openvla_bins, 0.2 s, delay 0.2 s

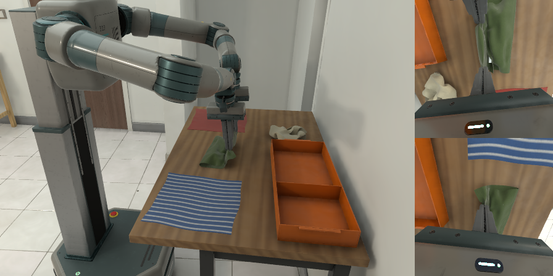R 81 27 1186, 11 86 50, -96 -4 28, 2. L 110 -40 1302, 9 92 38, -98 2 18, 2. Base. Camera 625, -1 -89 -45

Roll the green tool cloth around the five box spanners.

124 124 127 128 129 126 0 124 124 126 127 129 126 0 128 128 128
